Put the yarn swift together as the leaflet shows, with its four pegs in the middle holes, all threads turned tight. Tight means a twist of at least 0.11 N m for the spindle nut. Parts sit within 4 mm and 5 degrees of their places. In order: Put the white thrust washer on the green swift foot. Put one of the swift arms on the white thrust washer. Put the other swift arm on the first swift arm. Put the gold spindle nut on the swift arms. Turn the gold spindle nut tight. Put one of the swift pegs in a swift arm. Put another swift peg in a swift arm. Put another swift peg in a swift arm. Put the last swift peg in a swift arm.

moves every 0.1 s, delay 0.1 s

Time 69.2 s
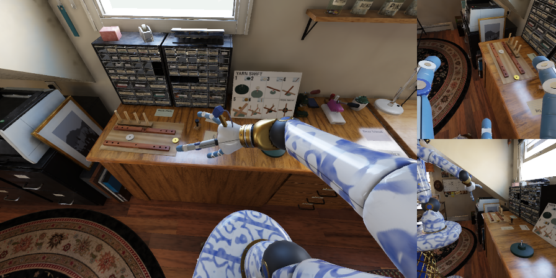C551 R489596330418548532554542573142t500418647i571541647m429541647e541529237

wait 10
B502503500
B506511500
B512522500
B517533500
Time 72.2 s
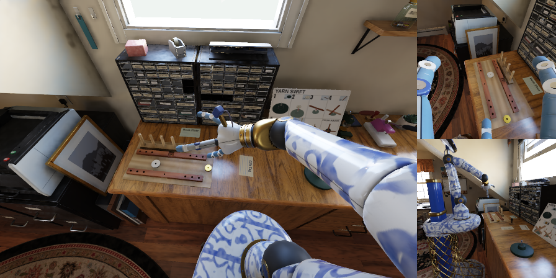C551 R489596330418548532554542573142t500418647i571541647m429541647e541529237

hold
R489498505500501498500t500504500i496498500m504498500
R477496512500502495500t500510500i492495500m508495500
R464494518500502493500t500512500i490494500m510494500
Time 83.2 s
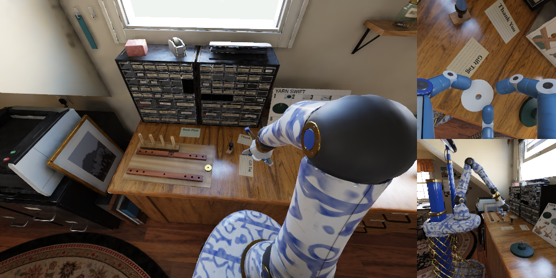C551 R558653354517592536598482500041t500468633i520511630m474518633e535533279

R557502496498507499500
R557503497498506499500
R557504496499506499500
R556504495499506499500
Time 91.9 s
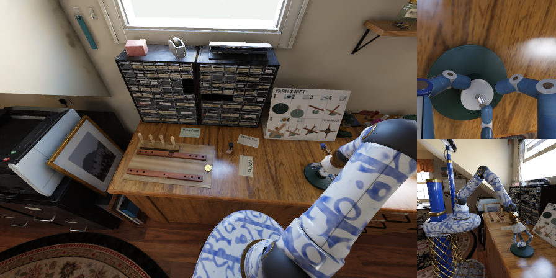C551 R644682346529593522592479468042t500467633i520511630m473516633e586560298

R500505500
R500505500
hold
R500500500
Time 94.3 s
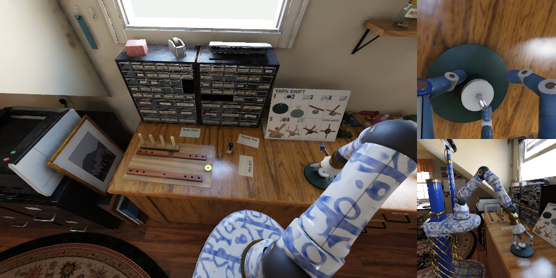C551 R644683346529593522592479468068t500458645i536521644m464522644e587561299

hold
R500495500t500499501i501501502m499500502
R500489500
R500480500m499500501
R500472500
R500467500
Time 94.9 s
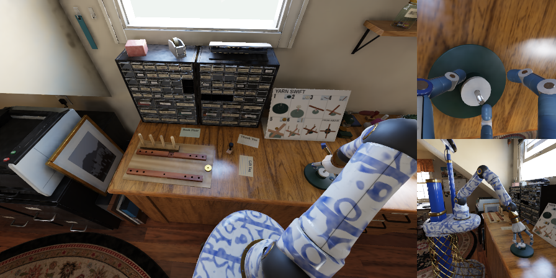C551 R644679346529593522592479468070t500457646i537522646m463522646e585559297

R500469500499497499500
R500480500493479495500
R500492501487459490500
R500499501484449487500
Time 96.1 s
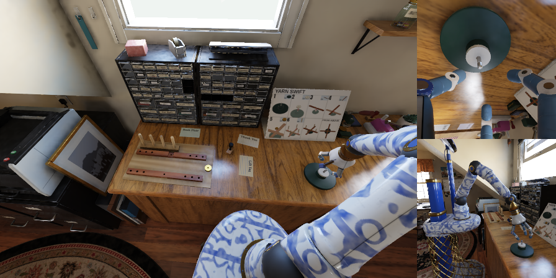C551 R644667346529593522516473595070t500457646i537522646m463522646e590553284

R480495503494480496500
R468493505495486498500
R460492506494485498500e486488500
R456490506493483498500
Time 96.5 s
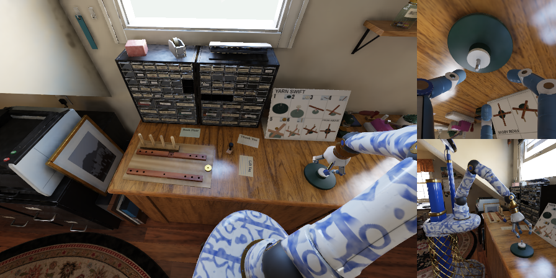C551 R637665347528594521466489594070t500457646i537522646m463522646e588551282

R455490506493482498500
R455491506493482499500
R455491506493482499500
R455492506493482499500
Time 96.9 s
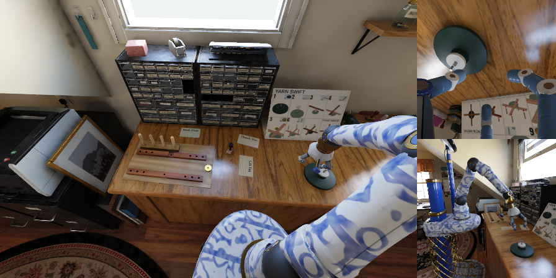C551 R618661350526595519443499582070t500457646i537522646m463522646e581546282

R454492506494481499500
R454493507494481499500
R455494506494481499500
R455494507494482499500
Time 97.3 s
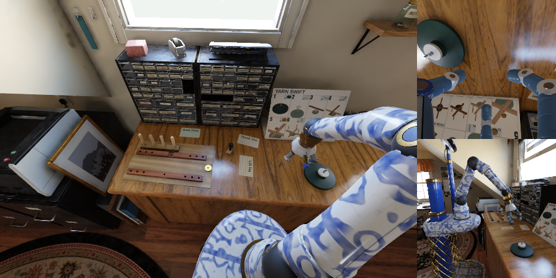C551 R601658353523596517425506566070t500457646i537522646m463522646e575543283

R455495506494482499500
R454496506494481500500
R454497506494481500500e495502507
R454497506495481500500e496503509
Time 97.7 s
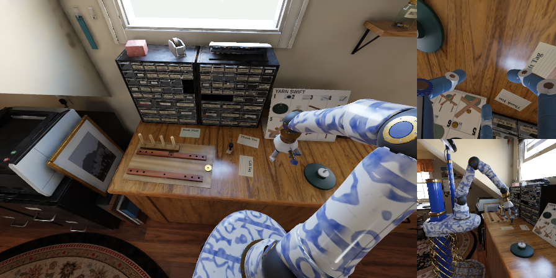C551 R582656356521597515411512543070t500457646i537522646m463522646e570542285

R454498507495481500500e495504511
R455498507495481500500e494505513
R454499507495481500500e494506514
R454499506496481500500e494507516
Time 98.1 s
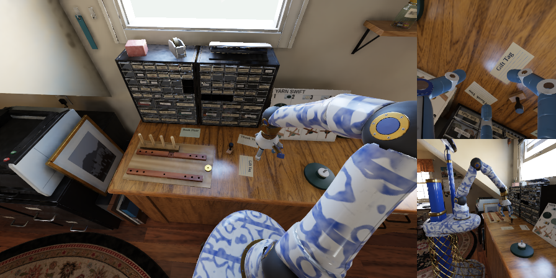C551 R561654359517598512402515512070t500457646i537522646m463522646e567543290

R454500506496481500500
R455501506496481500500
R454502506496481500500
R455502506496481501500
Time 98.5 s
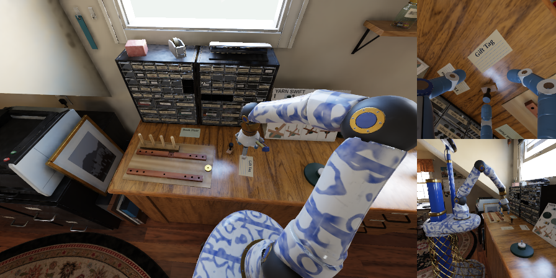C551 R541654362514598510403516484070t500457646i537522646m463522646e564546297

R455504506497481501500
R455505506497481501500
R455506506497480501500
R456507507497481501500
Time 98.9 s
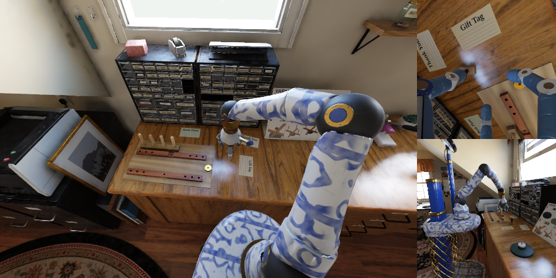C551 R522656365511599508411513456070t500457646i537522646m463522646e559552306

R456508507497481501500
R456509506498481501500e484523523
R457510506498481502500
R456511506498480502500
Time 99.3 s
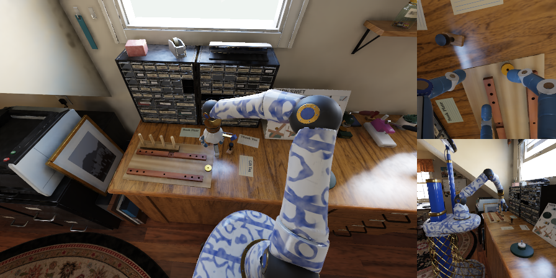C551 R503660368508600505427510433070t500457646i537522646m463522646e552561316

R456512506498480502500
R457513506498481502500
R458514507499481502500
R457516506499481502500
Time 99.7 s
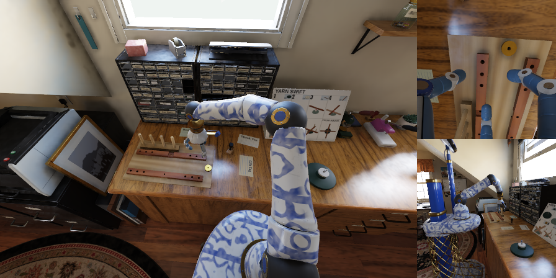C551 R485665371505600503449505414070t500457646i537522646m463522646e542571325

R457516506499481502500
R459515506499481502500
R462514506500482502500
R470511505500487502500
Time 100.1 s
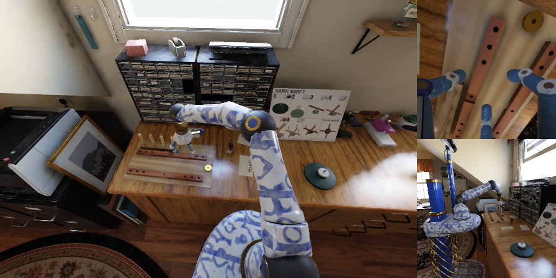C551 R467672374502600500474501403070t500457646i537522646m463522646e529583330

R479507504500491502500
R490503502
hold
R500500500
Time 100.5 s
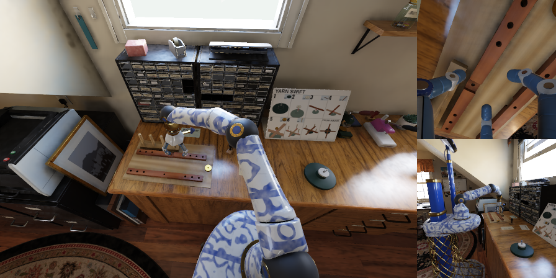C551 R458675376500600499489499401070t500457646i537522646m463522646e521590330

R500500500501500500500
hold
R501501500
R502508501
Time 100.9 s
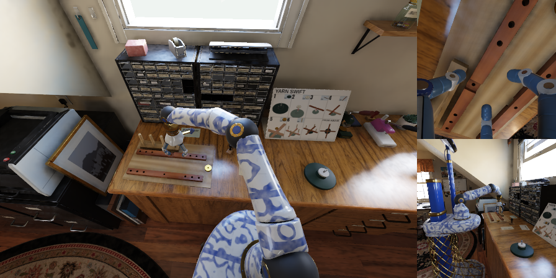C551 R457675376500600500489500401070t500457646i537522646m463522646e521590330

R503517502
R503521502e502514504
R503520502500501501500
R502518501
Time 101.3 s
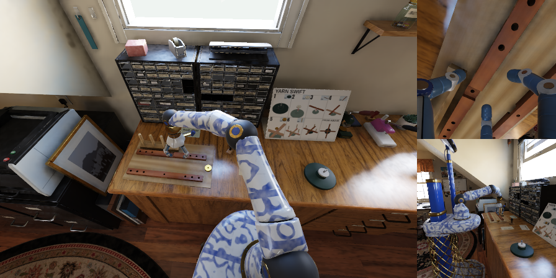C551 R458681376500600500489500401070t500457646i537522646m463522646e521593331

R501515501
R500513500
R500511500
R500507500
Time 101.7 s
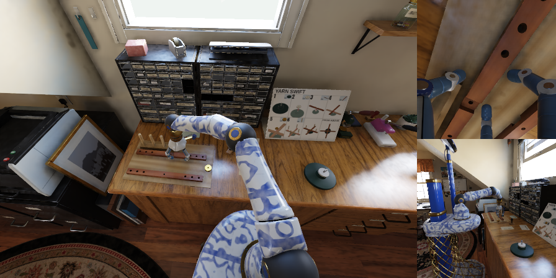C551 R459688377500600500488500401070t500457646i537522646m463522646e521597332

hold
hold
Rt500507501i497498501m505497501
Rt500504503i496497501m504498502
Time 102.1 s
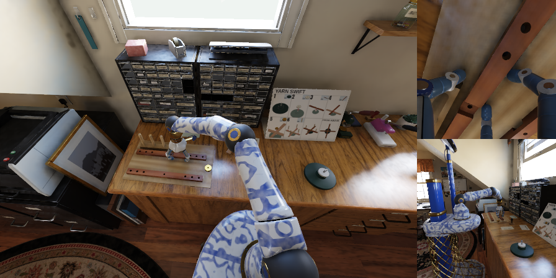C551 R459690377500600500488500401070t500457646i537522646m463522646e521598332

Rt500504503i497498502m504498502
R500500500t500505502i497497502m505497501
Rt500508501i497497502m506496500
Rt500509500i495497501m507496500
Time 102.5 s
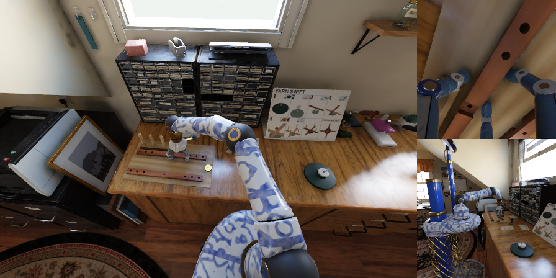C551 R459690377500600500488500401061t500463649i535520648m467519648e521598332

Rt500510499i495497500m507496499
Rt500511499m507496499
Rt500510498m508495498
Rt500511497m507494497
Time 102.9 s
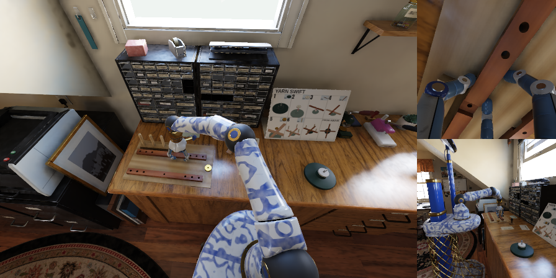C551 R459689377500600500488500401046t500474649i532518648m474517647e520598332

Rt500513496i498498500m506491497
R500501500500500500500t500514495m505489497
Rt500515494
Rt500516493
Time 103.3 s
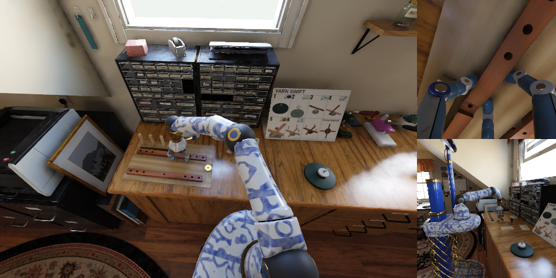C551 R459689377500600500488500401044t500477648i532519648m476517647e520598332

hold
R500498500
R500494499
R500488499t500507499
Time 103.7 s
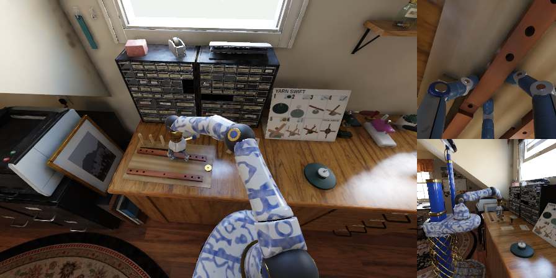C551 R459689377500600500488500401044t500478647i531521649m475518647e520598332

R500483500t500510498
R500482500
R500484500t500514495i500495500
R500490500t500516493i500496500m507490497
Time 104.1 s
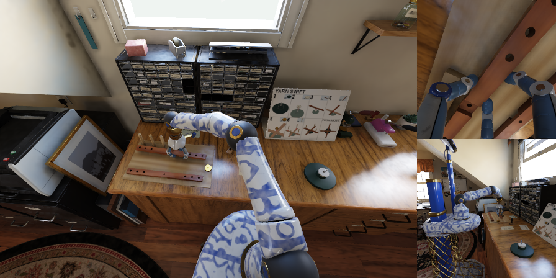C551 R459683377500600500488500401044t500477649i530520649m475516647e521594331

R500496500
hold
hold
R505490493500501500500
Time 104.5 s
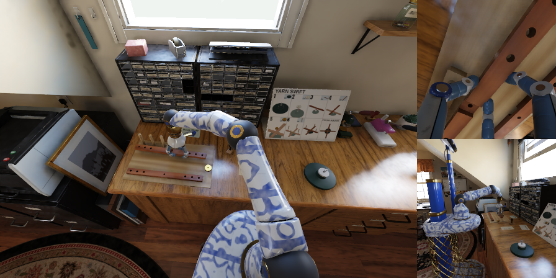C551 R459681377500600500488500401044t500479648i531521649m475518648e521593331

R511479486500502500500
R518467479500504500500
R522461475500505500500e531462491
R527460472499506500500
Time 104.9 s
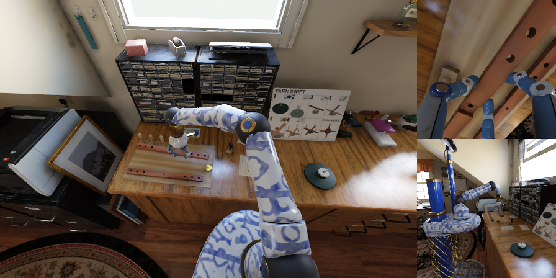C551 R464671370500600501484501401044t500479648i531521649m475518648e527584330

R532461472499507500500
R536468475499509500500
R537474478499512500500
R536482482498516499500
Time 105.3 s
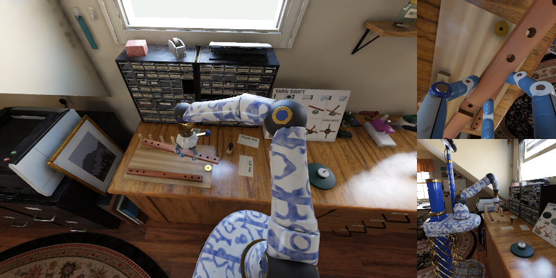C551 R477657359500600501472501404044t500479648i531521649m475518648e542568323

R534487486498518499500
R535491489499519500500
R538494489499520500500e523483479
R540497490499520499500e523485479
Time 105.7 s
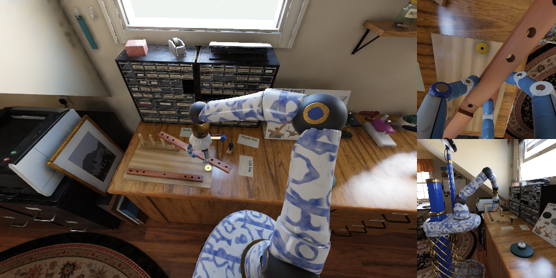C551 R490652354500600501451501413044t500479648i531521649m475518648e552557313

R540499491499520499500
R541499491499520500500
R541499491499520500500
R541500492499520499500
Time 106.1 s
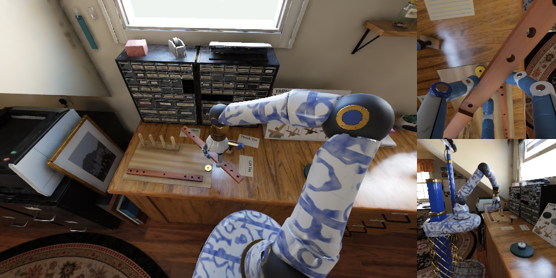C551 R509651349500600500426500433044t500479648i531521649m475518648e561550303

R541500492500520499500
R541500492500520500500
R541499492500520500500
R541500492500519499500
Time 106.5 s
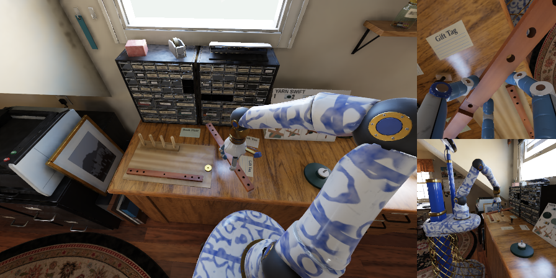C551 R526651345500600500409500458044t500479648i531521649m475518648e566544292

R541500492499519499500
R542500492500520499500
R542500493500520500500e507495480
R541500493500520500500e507497483
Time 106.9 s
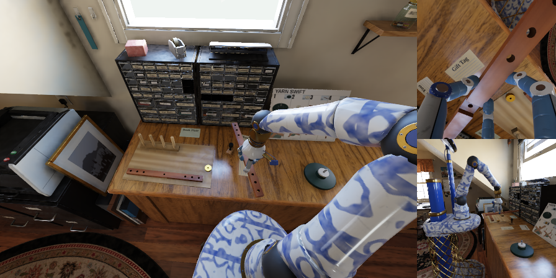C551 R543651341501600500401501486044t500479648i531521649m475518648e569540283

R541500494500519499500e506497486
R541501495500520499500e505497488
R541501497500520499500
R540502498500520499500
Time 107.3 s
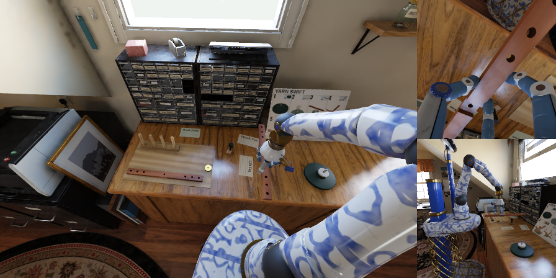C551 R561652338501600500401501515044t500479648i531521649m475518648e572539276

R540502499500519499500
R540502500501519500500
R541503501501520500500
R541504502500520499500
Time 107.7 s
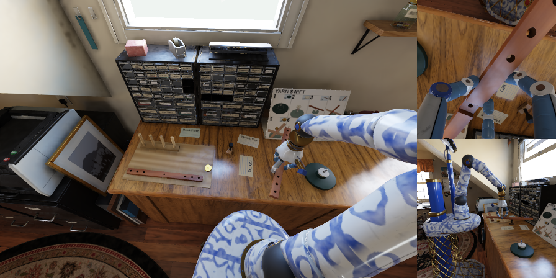C551 R577653337501600500409501542044t500479648i531521649m475518648e575540274

R540504503500520499500
R540504504501520499500
R540504504501520499500
R539505506500520499500
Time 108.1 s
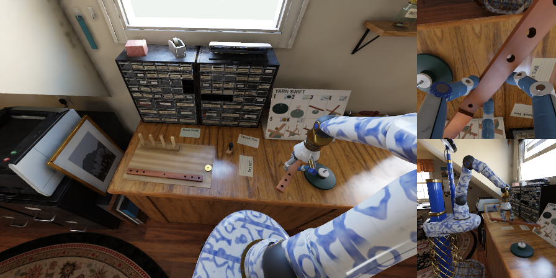C551 R592655338501600499423501564044t500479648i531521649m475518648e581543275

R539505508500520499500e516514506
R539506509501519499500
R540506509501520499500
R539506510501520499500
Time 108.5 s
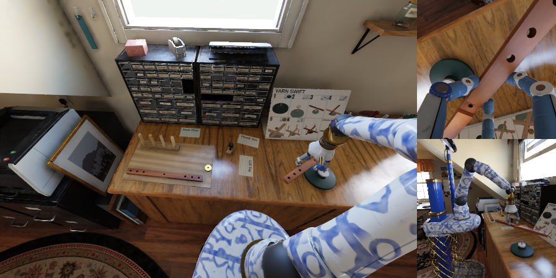C551 R609657341502600499444502583044t500479648i531521649m475518648e588548277

R538507512501519499500
R539508513501520499500
R539508513501520499500
R538507513501519499500
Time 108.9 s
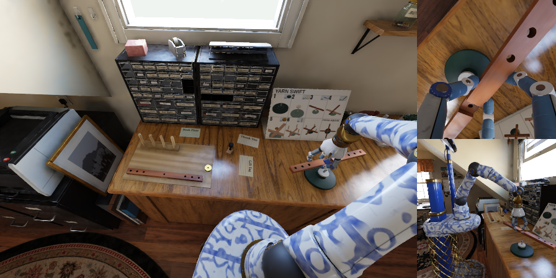C551 R628661346502600499475502597044t500479648i531521649m475518648e594556282

R535507512501517499500
R528506510501514499500
R519503507501510499500
R509501504
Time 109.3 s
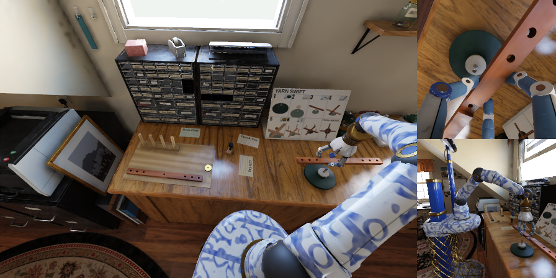C551 R641664350502600499498501600044t500479648i531521649m475518648e599566288

hold
R500499500
hold
hold
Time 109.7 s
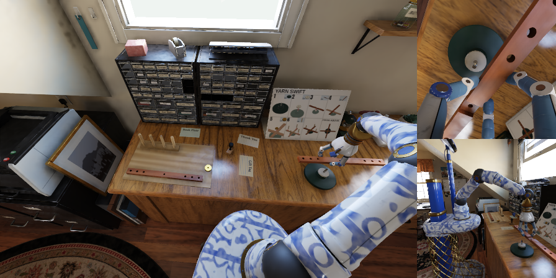C551 R643664351503600499500501600044t500479648i531521649m475518648e600568289

hold
R492501496501500499500
R484503492
R480504490501501499500
R480505490501501500500
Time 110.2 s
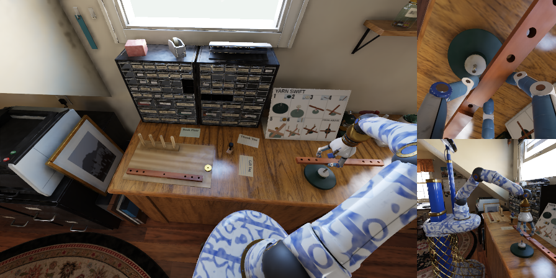C551 R639665349503600500500500600044t500479648i531521649m475518648e598565288

R479505489501500500500
R479505489501500500500
R484507492501500500500e498493494
R490509495
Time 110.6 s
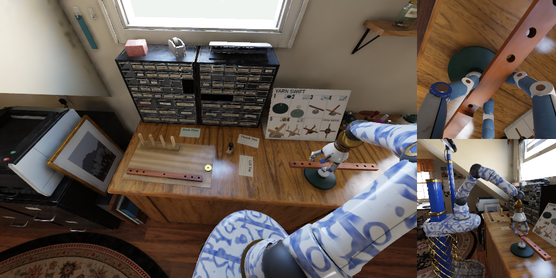C551 R631667345504600502500498600044t500479648i531521649m475518648e595559285

R495506498
hold
hold
hold
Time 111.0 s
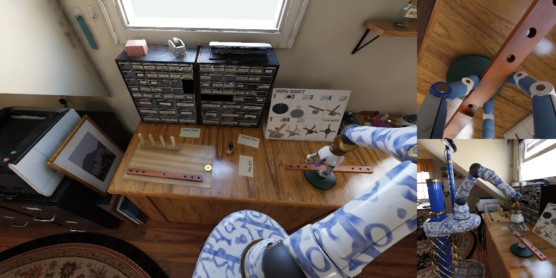C551 R628670344504600502500498600044t500479648i531521649m475518648e595558284

hold
R501502500
R503504500
R503504500
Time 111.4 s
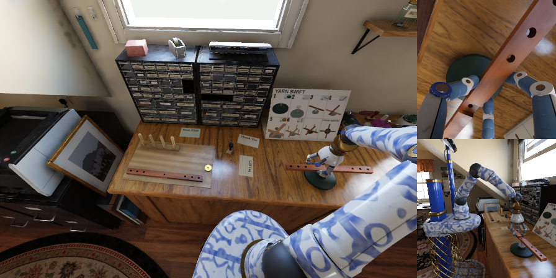C551 R628671344504600502500498600044t500479648i531521649m475518648e595559284

R502504500
R501504500
R500504500
R500505500
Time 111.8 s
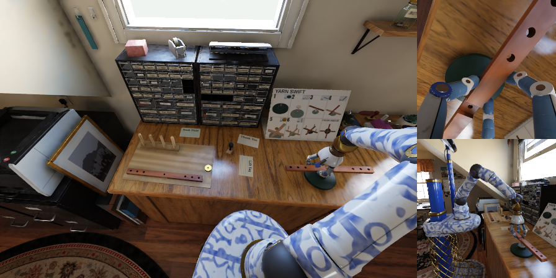C551 R629672344504600502500498600044t500479648i531522649m475518647e596560285

R500507500
R499506500
R499504500
R500502499
